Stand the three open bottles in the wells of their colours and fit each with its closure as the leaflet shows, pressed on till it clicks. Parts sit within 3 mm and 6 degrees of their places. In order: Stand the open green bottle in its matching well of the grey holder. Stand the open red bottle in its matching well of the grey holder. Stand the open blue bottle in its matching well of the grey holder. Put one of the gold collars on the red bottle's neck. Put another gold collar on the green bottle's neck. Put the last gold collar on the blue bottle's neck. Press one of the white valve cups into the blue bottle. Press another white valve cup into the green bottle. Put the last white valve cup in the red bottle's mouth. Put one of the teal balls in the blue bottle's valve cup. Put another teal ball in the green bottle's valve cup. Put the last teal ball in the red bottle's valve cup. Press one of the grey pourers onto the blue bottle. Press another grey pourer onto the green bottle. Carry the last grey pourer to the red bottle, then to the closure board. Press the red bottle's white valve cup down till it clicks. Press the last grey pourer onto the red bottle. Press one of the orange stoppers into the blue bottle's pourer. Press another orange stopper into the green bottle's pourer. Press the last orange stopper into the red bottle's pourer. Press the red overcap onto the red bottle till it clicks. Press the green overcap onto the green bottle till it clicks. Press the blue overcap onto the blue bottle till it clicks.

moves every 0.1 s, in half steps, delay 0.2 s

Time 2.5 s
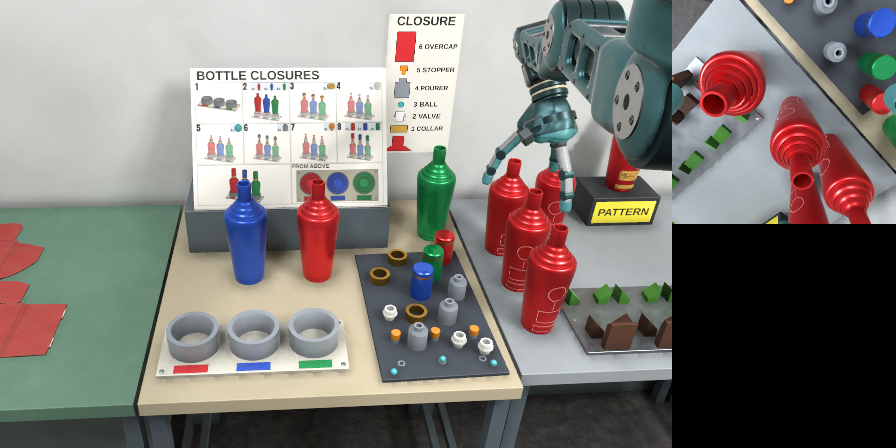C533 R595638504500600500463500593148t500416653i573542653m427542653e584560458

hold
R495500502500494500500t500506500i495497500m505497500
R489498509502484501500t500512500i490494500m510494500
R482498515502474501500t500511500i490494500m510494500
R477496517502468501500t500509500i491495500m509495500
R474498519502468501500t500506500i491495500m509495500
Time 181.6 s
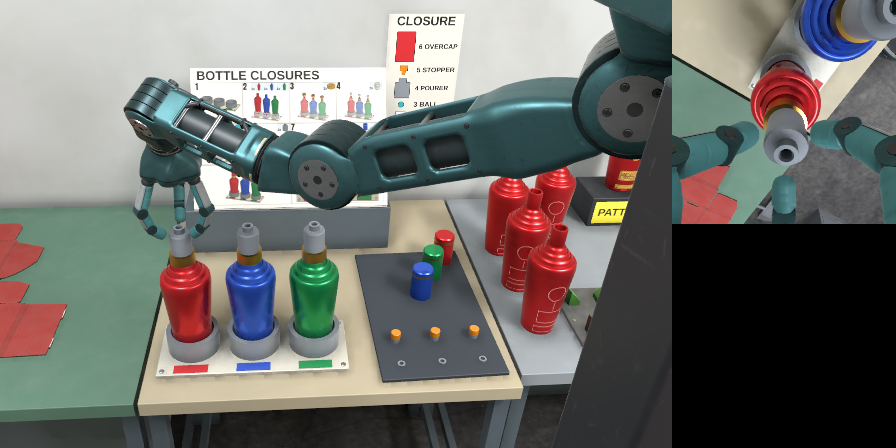C533 R442641469500600500513500401045t500470652i527516652m473516652e505591425

R561492470499502497500t500505500i496498500m504497500
R581502462499504497500t500505500i495497500m505497500
R595508459500504500500t500504500i495497500m503498500
R601514459498504499500t500501500i499499500m501499500
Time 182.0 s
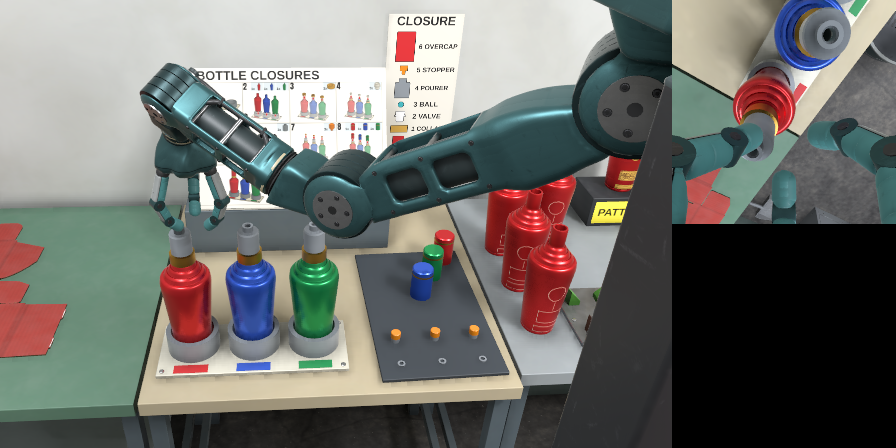C533 R454637464500600500511500401035t500475652i523514653m478513652e512604421

R602518463499506497500t500506498i492495497m508495497
R600520467499506497500t500501500i499499500m501499500
R599524471499504497500
R601528478499504497500i502501501
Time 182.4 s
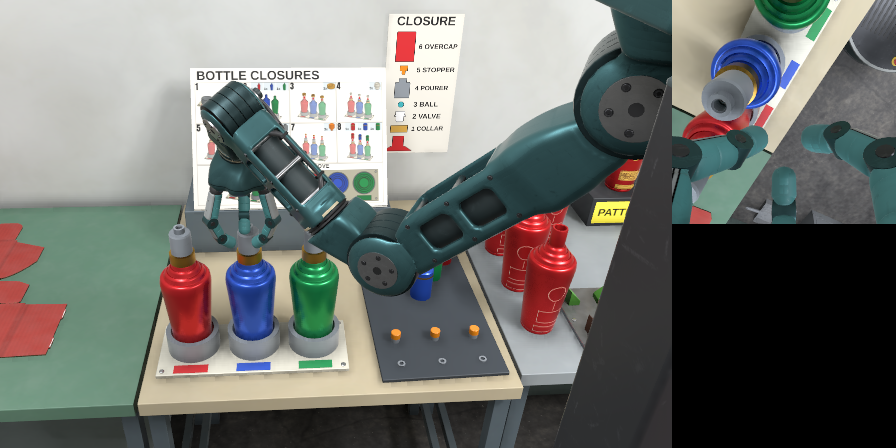C533 R476640456499600500508500400023t500480651i517510651m483510651e527621415

R603532485499506497500
R599538494499506497500t500499500
R596544504499504497500
R593548513499504497500
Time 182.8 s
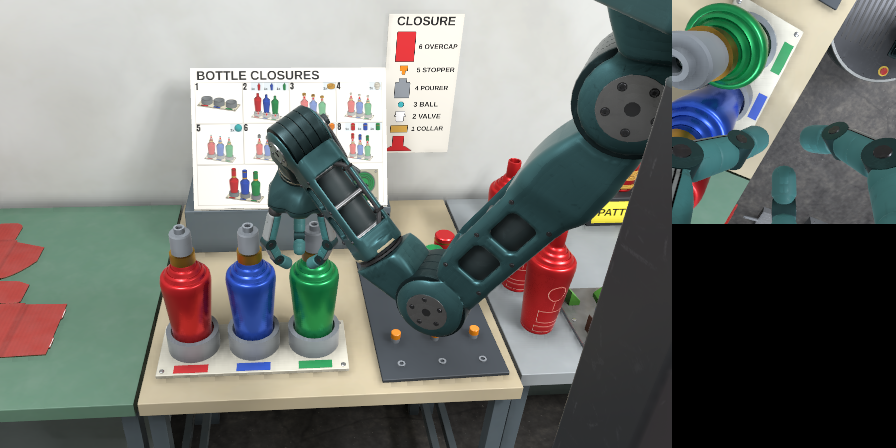C533 R497647452499600500504500400027t500478652i519511652m481511652e543631410

R590552521501504498500
R585554530500504500500
R583554535500504500500
R580556538
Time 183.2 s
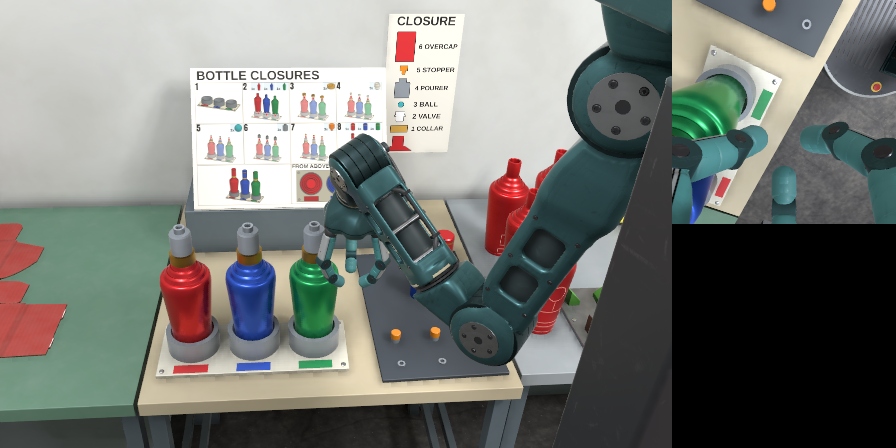C533 R519660458500600499501499400028t500478652i519511652m481511652e560637405

R577558540501504498500
R577560541
R576558543502504501500
R576558543502504501500
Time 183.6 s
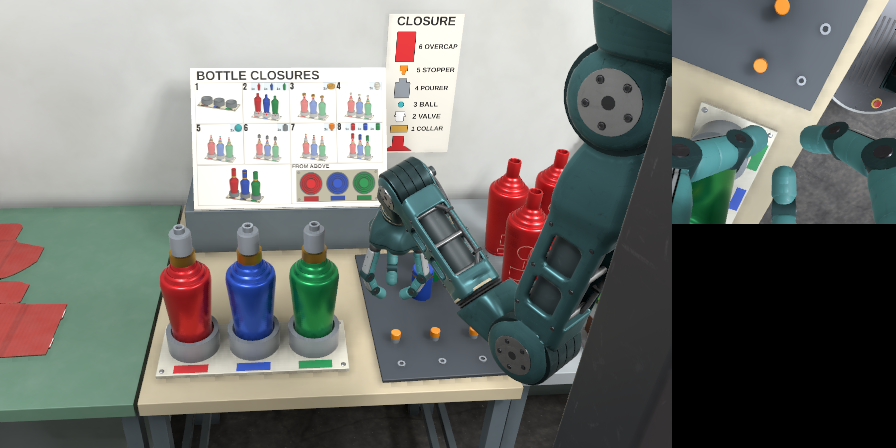C533 R537673467500600499498499400028t500478652i519511652m481511652e570639400

R574558543503504499500
R563550539
R548538532503502499500
R528522518
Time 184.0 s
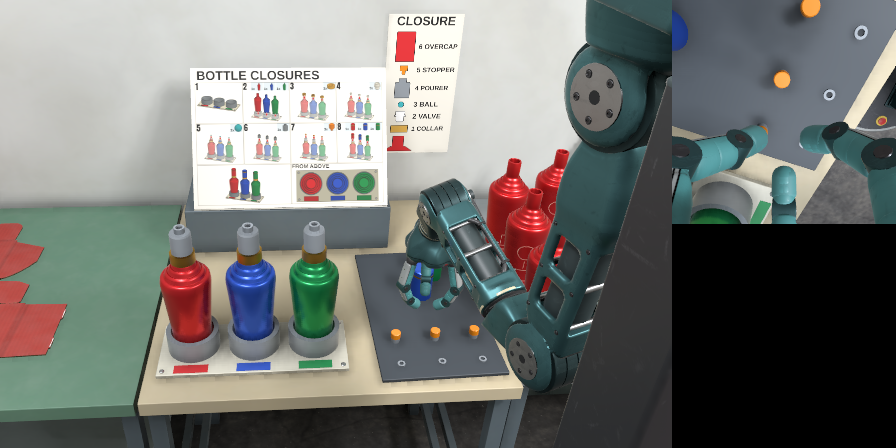C533 R550683474500600499496499400028t500478652i519511652m481511652e573639397

hold
R500500500
R500498500500500500500
R500500500
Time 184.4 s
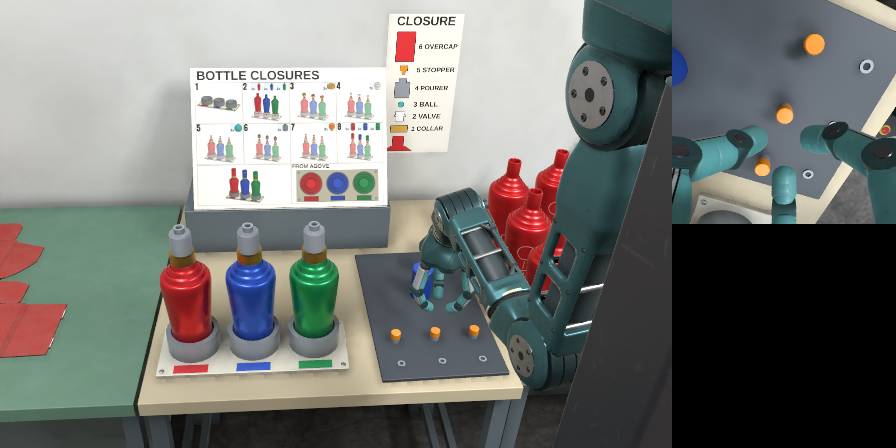C533 R554686477500600500495500400028t500478652i519511652m481511652e574639398

R499504502
R500526500
R500550500
R500564500
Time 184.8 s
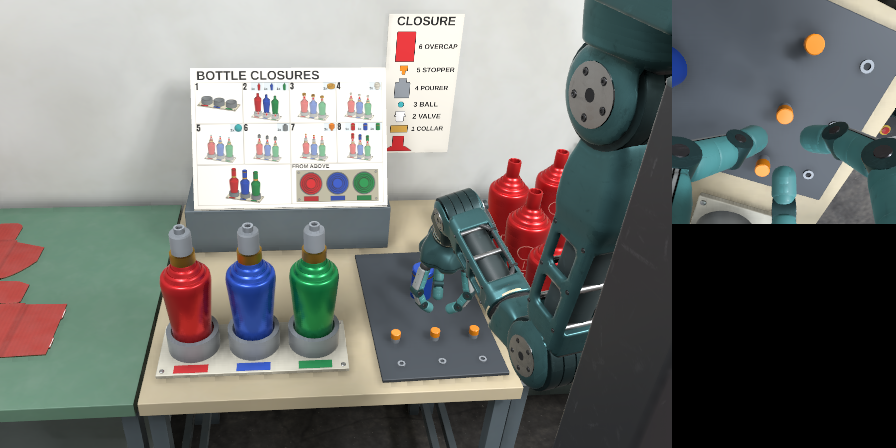C533 R554688477500600500495500400028t500478652i519511652m481511652e574639397

R500562500t500502500i498499500m502499500
R503548499t500505500i496498500m504498500
R500532500
R500516500t500505500i496498500m504498500
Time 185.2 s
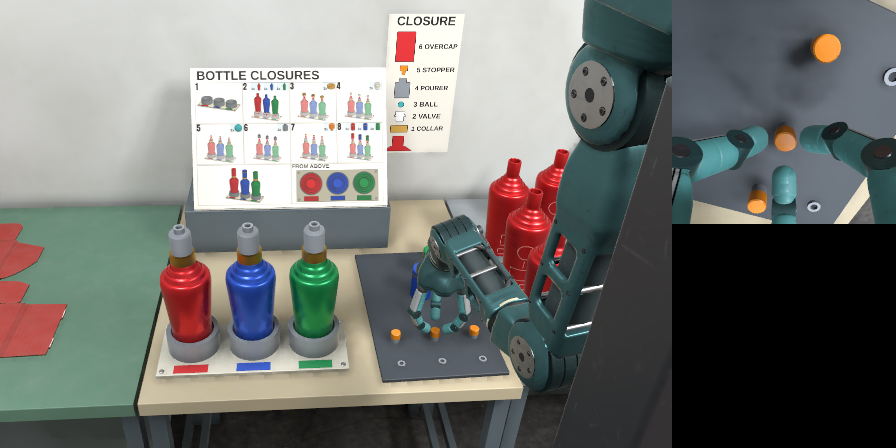C533 R554702477500600499495499400022t500481652i517510652m483510652e574639397

R500504500t500505500i496498500m504498500
Rt500505500i496498500m504498500
Rt500505500i495497500m505497500
Rt500507497i490494495m510494495
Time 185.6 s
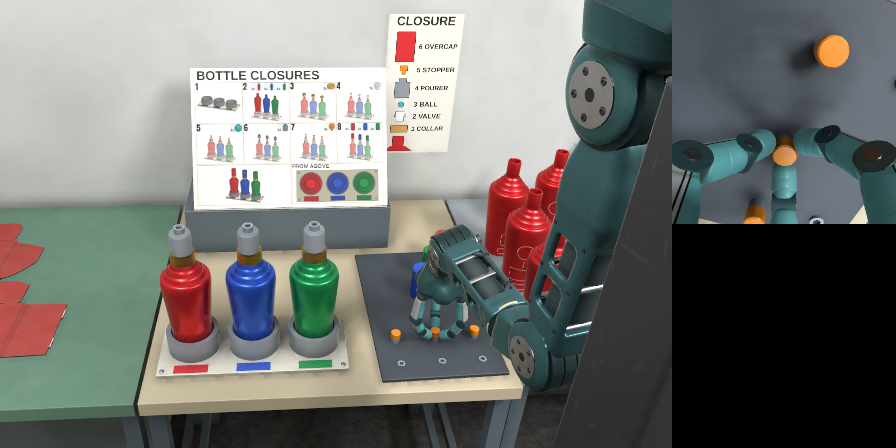C533 R554703477500600500495500400015t500485653i514508653m486508653e574639397

Rt500520487i473485480m526485480
R500498500t500532476i461478462m539478462
R498478499t500534473i460477458m540477458
R494456498t500533475i460477460
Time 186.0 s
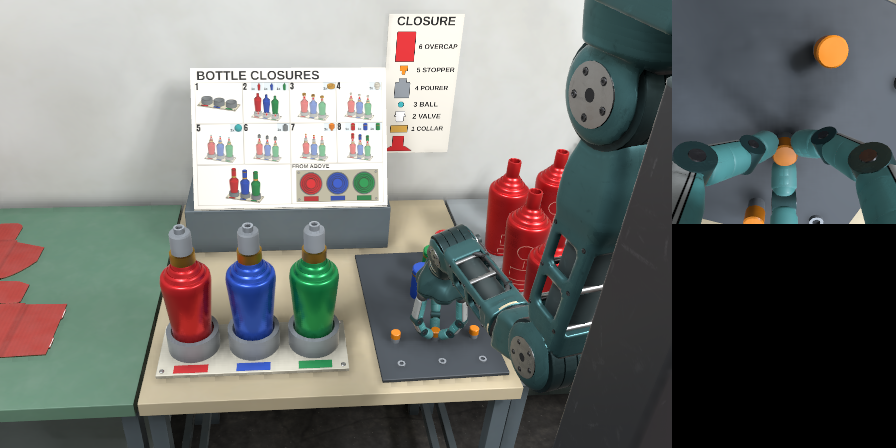C533 R554702477500600500495500400010t500487651i512507652m488507652e574639397

R477436488500498500500m540477460
R459422479500494500500
R444418472500494500500
R437420469498494499500
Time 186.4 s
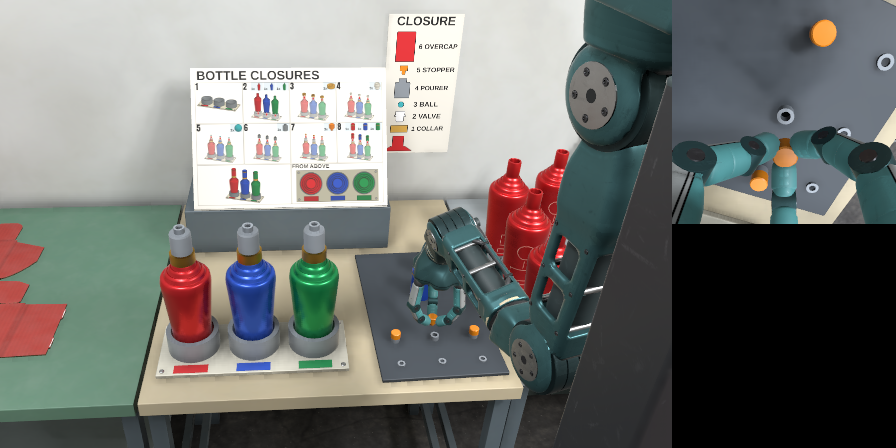C533 R547687474500600501498501400010t500488651i512507652m488507652e574639396

R432422470498494499500
R430422469498494499500
R428424469497496501500
R426424470497496501500
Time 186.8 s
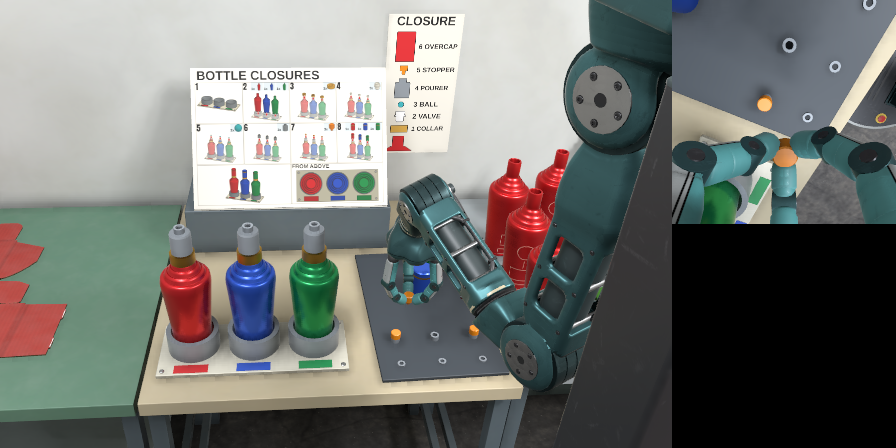C533 R535672468500600501502501400010t500488651i512507652m488507652e571639400

R425424472498496499500
R424426476
R419428476499498502500
R416430479
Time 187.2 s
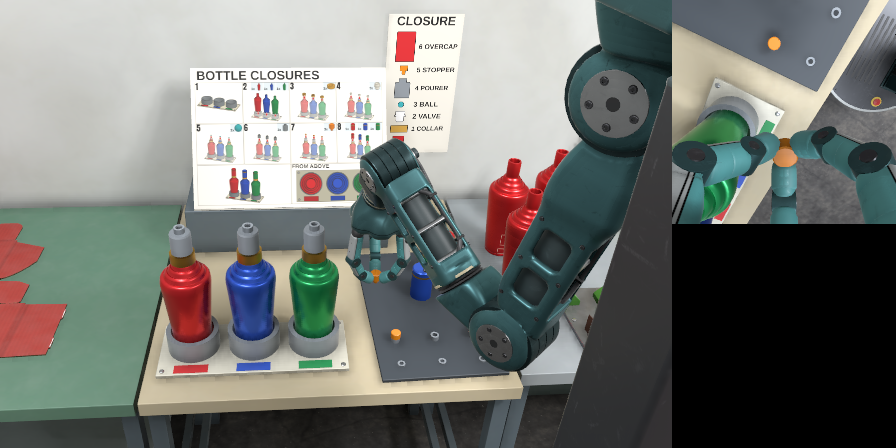C533 R519656461500600500504500400010t500488651i512507652m488507652e559636408

R414436491498500499500
R409444505498502499500
R404454520498504499500
R404466532499506502500
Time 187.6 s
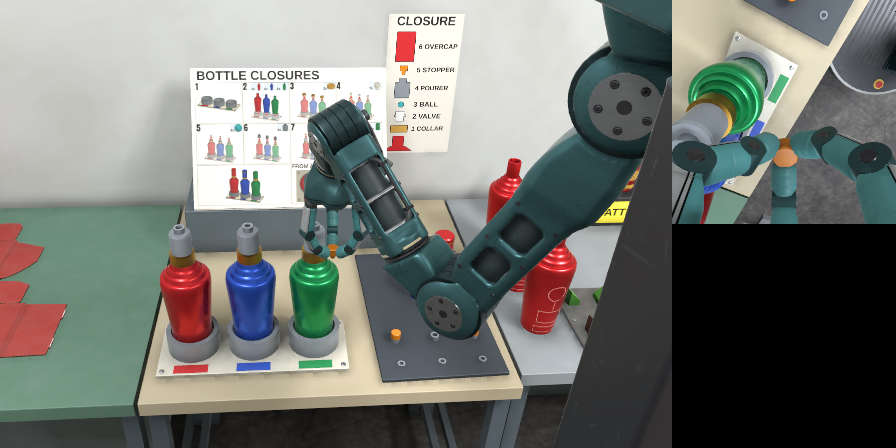C533 R497641460500600500504500400010t500488651i512507652m488507652e541629415

R403476541499508502500
R406484546500508500500
R420494542502508501500
R435502535501508503500
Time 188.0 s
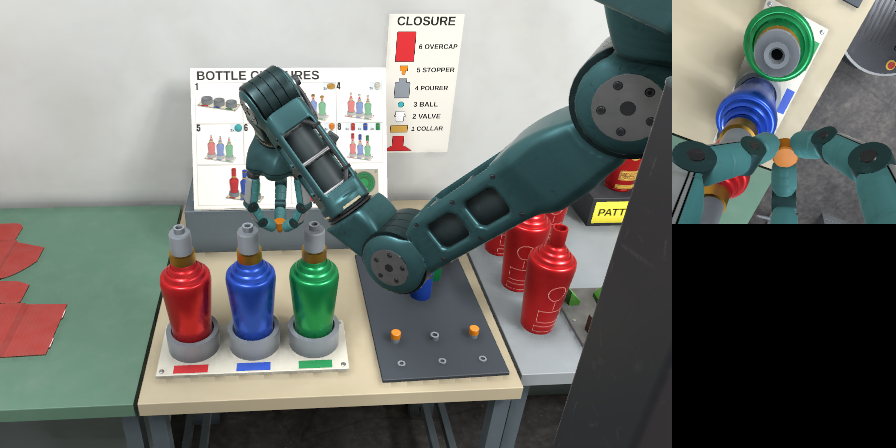C533 R479636467501600499499499400010t500488651i512507652m488507652e525616423

R464504519
R489502507
hold
hold
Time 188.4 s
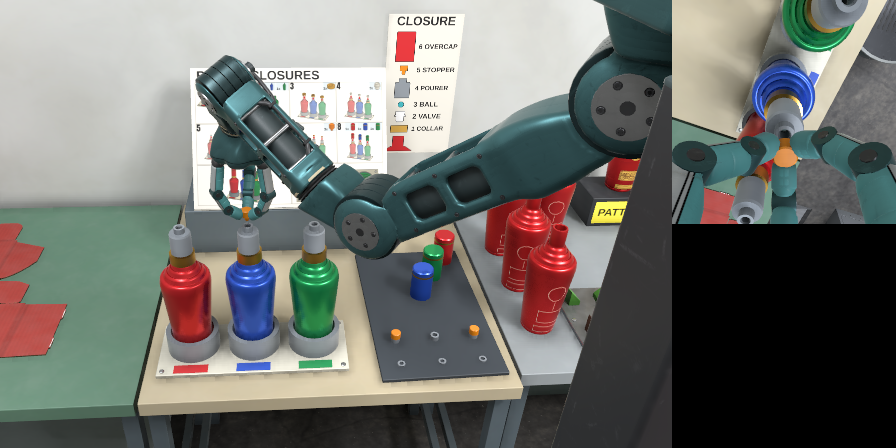C533 R469636472500600499495499400010t500488651i512507652m488507652e519610426

hold
R500514500502500501500
R500526500
R501528498
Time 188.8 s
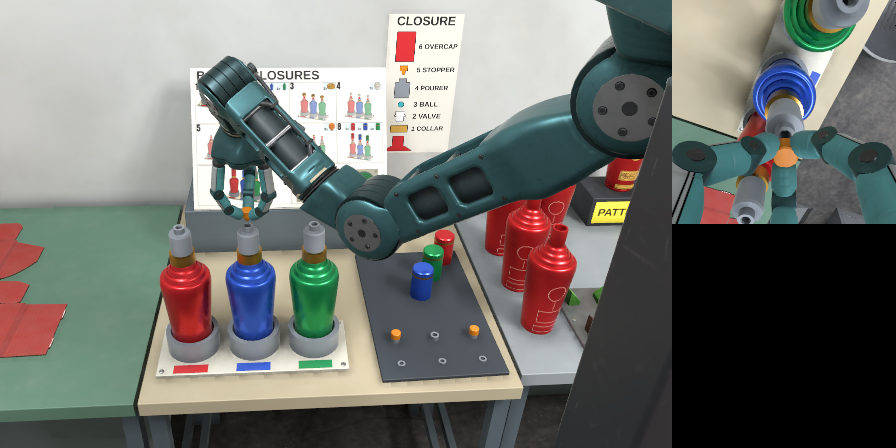C533 R470639472500600500495500400010t500488651i512507652m488507652e520611425

R500524500
R500522500
R500528500
R500528500
